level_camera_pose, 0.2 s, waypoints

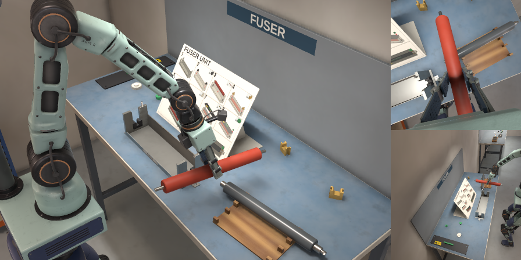R 33 860 941, 29 95 8, 49 -8 -87, 39. Base. Camera 1013, -1 61 79, 100 2 0
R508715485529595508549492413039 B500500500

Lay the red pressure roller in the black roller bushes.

R504713491527595514569491428031
